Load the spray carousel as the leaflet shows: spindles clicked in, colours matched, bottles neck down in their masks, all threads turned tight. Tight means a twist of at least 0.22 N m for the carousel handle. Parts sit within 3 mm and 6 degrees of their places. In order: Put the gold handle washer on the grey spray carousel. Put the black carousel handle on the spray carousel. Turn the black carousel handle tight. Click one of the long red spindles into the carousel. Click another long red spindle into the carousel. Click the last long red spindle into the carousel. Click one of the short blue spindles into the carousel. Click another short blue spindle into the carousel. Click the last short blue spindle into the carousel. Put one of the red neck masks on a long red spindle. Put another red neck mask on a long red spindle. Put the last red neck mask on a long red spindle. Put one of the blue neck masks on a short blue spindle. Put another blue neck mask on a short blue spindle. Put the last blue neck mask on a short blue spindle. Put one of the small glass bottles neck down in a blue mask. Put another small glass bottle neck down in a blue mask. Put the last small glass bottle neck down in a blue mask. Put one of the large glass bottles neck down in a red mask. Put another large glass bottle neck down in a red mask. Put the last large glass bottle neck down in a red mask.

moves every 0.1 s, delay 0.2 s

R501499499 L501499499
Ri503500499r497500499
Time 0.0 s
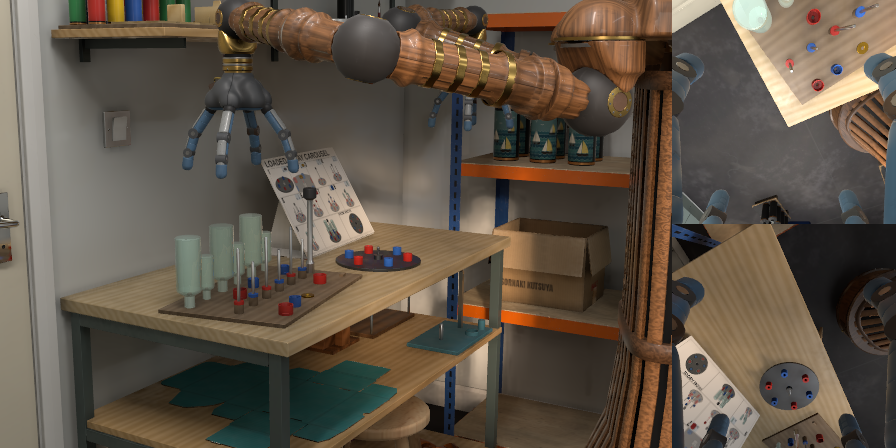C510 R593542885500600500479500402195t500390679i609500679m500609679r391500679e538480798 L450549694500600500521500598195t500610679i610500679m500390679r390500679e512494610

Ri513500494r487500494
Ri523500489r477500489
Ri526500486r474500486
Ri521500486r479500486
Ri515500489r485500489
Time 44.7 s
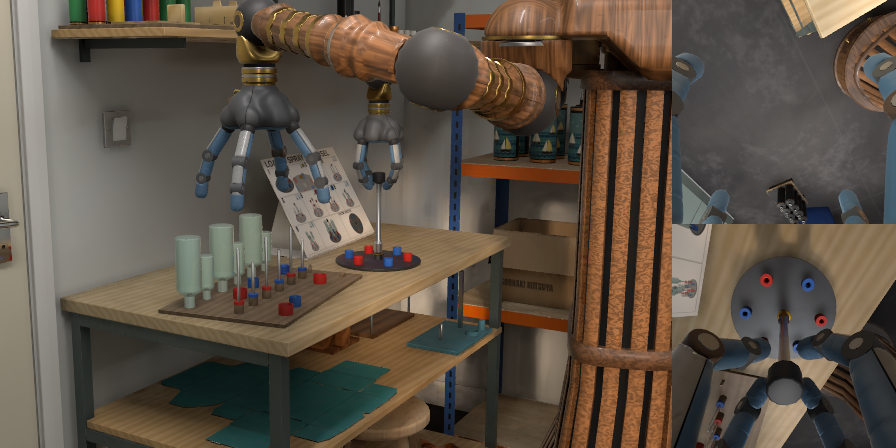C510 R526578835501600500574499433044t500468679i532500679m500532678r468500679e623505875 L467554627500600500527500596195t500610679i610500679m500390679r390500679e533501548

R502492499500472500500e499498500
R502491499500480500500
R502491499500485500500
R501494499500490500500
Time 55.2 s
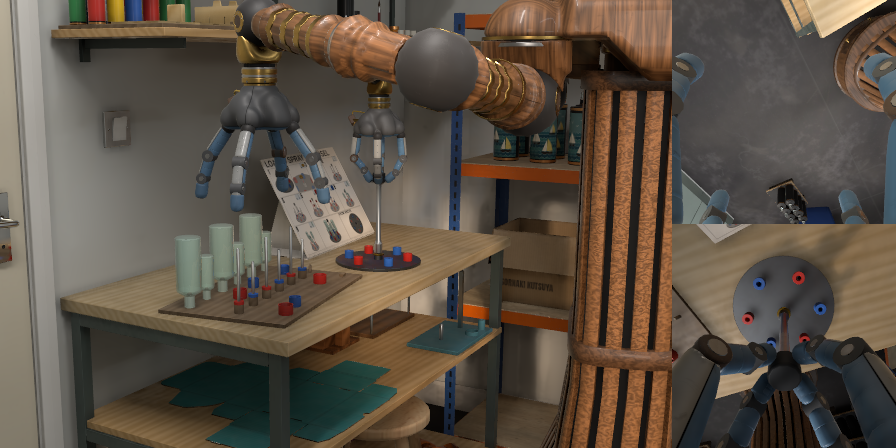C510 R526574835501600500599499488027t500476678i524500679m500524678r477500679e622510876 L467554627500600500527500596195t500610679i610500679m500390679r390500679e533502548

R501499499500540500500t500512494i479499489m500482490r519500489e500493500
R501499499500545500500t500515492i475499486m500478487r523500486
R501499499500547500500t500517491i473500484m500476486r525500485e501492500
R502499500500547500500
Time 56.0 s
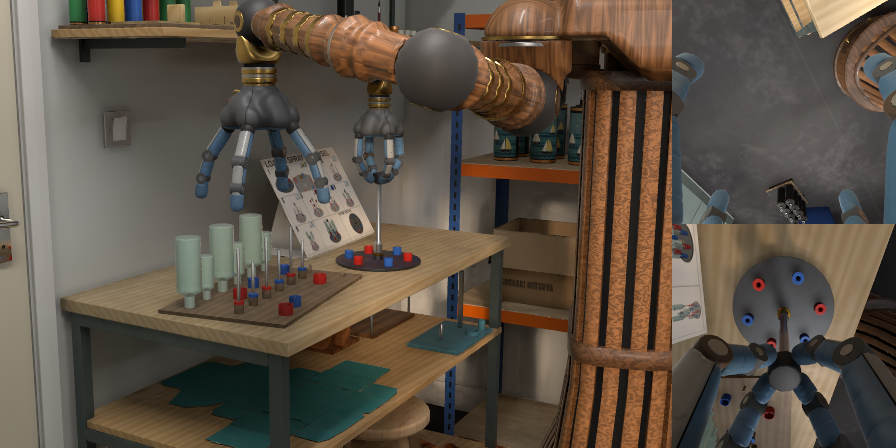C510 R526574835500600500522499403027t500476678i524500679m501523678r478500678e623504875 L467554627500600500527500596195t500610679i610500679m500390679r390500679e533502548

R502499499500547500500e498492499
R502499499500547500500
R502499499500546500500e499490499
R502499498500546501500
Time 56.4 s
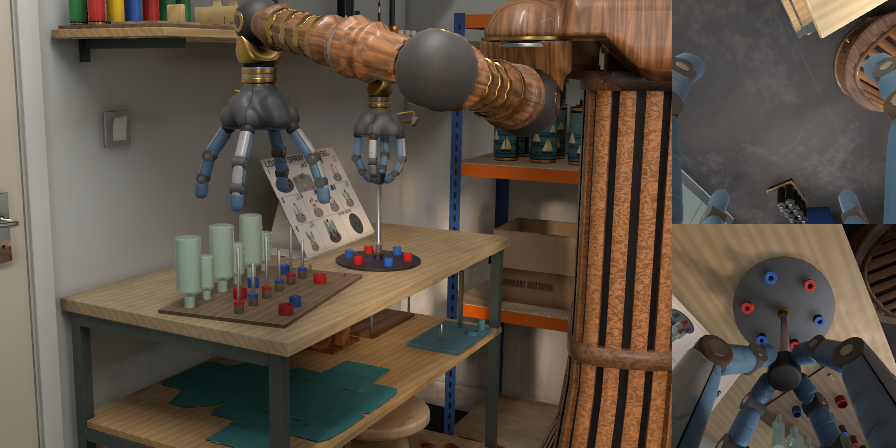C510 R526574835500600500453500412027t500476678i524500679m500523678r478500678e623500875 L467554627500600500527500596195t500610679i610500679m500390679r390500679e533501548

R502499498500546501500e498490498
R502499498499546500500
R501499498499546500500e496489498
R501499498500547500500
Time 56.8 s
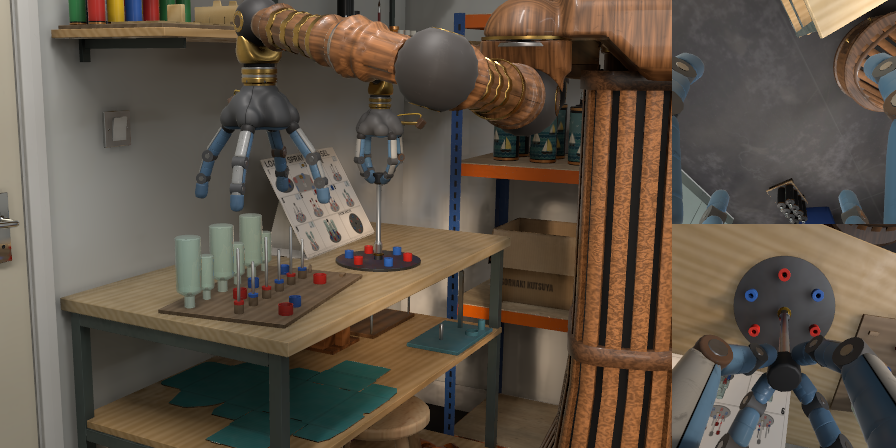C510 R526575835499600500407500463027t500477678i524500679m500523678r477500678e623496874 L467554627500600500527500596195t500610679i610500679m500390679r390500679e533501548

R501499498500547500500e497489498
R501499498500546501500
R501499498500546501500e499489498
R501499498500546500500
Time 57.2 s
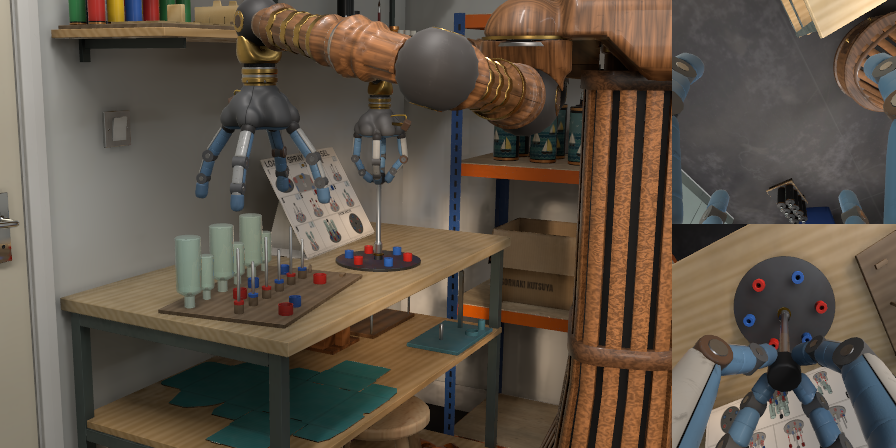C510 R526575835500600501406500533027t500477678i524500679m500523678r477500678e623491873 L467554627500600500527500596195t500610679i610500679m500390679r390500679e533502548

R501499498499546500500e496488497
R501499498500547501500
R501499498500548501500e496487496
R501499499500548500500i474499485r525499485
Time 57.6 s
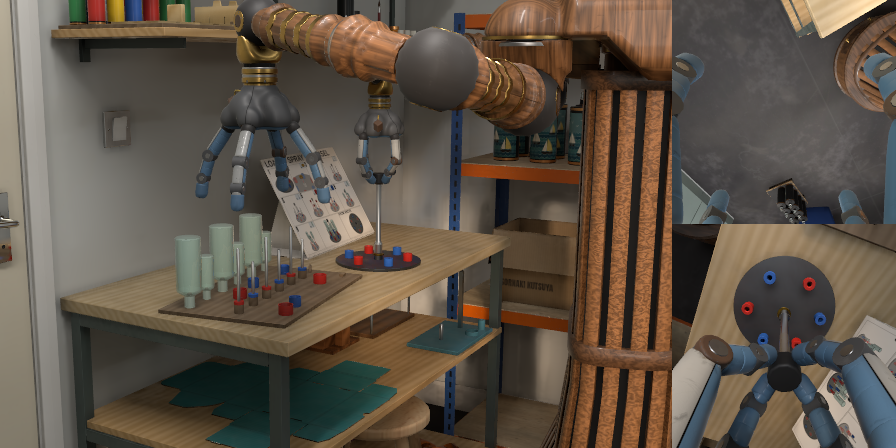C510 R526575835500600500450500586027t500477678i524501679m500523678r477500678e623485871 L467554627500600500527500596195t500610679i610500679m500390679r390500679e533502548

R500499499500548500500e495488497
R500499499500545501500e497498499
R501499499500537501500e499511503
R501499499500525500500
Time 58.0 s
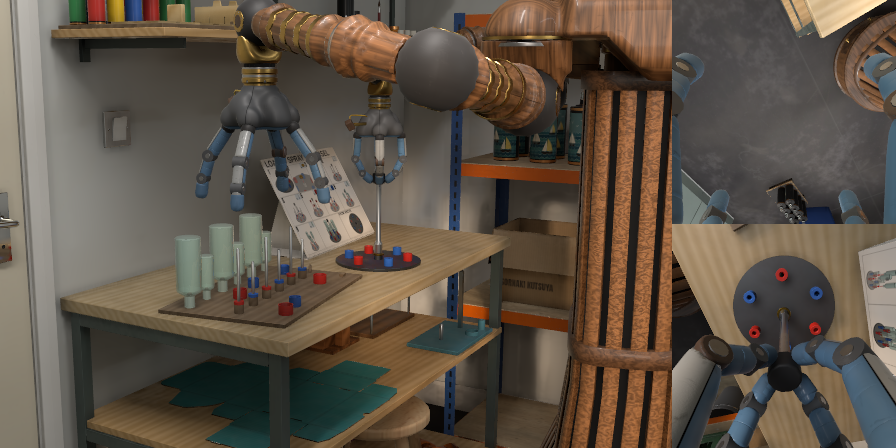C510 R526575835501600501520499598027t500477678i524501679m500523678r477500678e622481870 L467554627500600500527500596195t500610679i610500679m500390679r390500679e533502548

R500499499500511500500
hold
Rt500514492i476498487m501478488r523498487
Rt500516491i474498485m501476486r525498485
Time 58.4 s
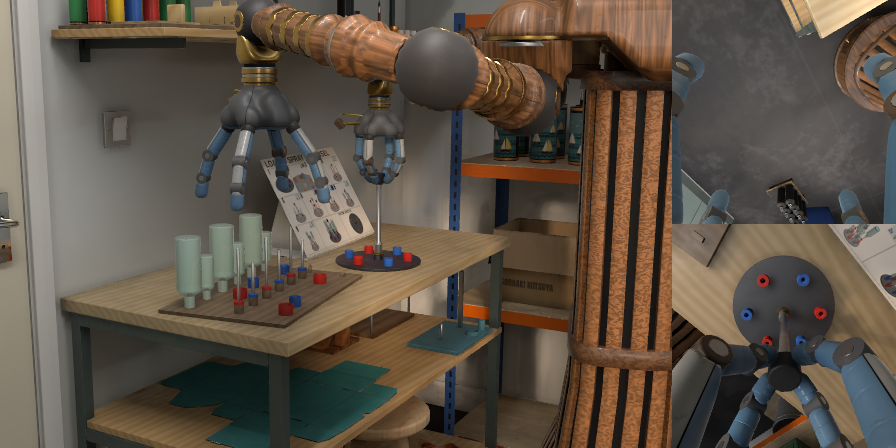C510 R526575835501600501549499587027t500477678i524501679m500523678r478500678e622483871 L467554627500600500527500596195t500610679i610500679m500390679r390500679e533502548

R501499499500494500500t500509496i485499493m500486493r514499493
R501499499500483500500t500501499i498500499m500499499r501500499
R500499499500471500500t500499500i501500500m500501500r499500500
R501499499500460500500t500498500i501500500m500501500r499500500e500513504
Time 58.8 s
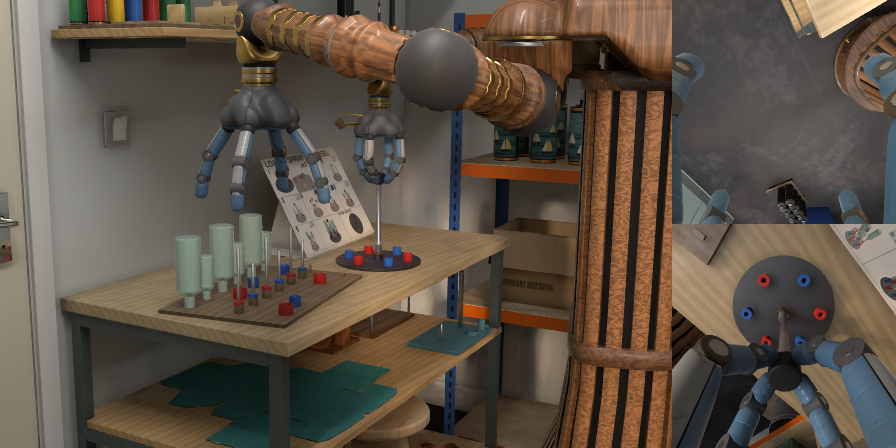C510 R526575835501600501539499592028t500476678i525501679m500524678r477500679e622484871 L467554627500600500527500596195t500610679i610500679m500390679r390500679e533502548

R501500499499454500500t500498500i502499500m501501500r499500500
R501500500500453500500t500497499i502499499m501501499r498501499e499512503
R501500500500453500500t500495500i506499499m501505499r493501499
R501499500500453500500t500495501m501506500r492501500e499512503
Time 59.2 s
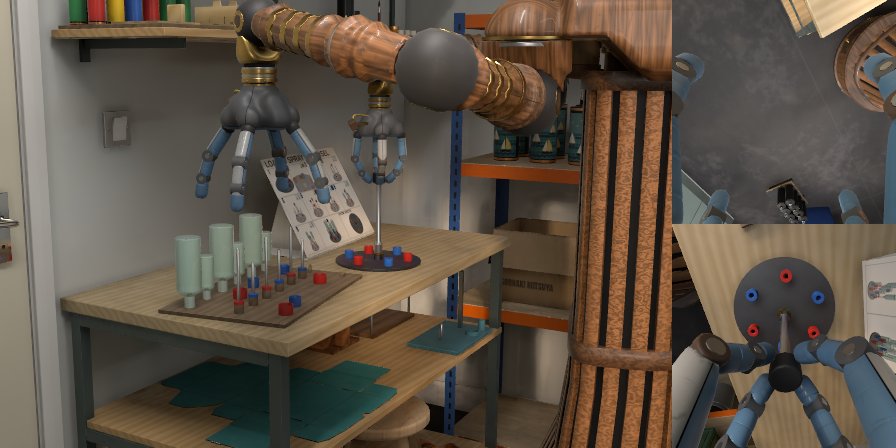C510 R526575835500600501475499597034t500474678i527501679m500527679r474500679e623490873 L467554627500600500527500596195t500610679i610500679m500390679r390500679e533502548

R501499500500454500500t500496501m500505500r494500500
R501499500500454500500i502500501m500502501r498500501e498509502
R501500499500453500500
R501500499500453500500e497510502
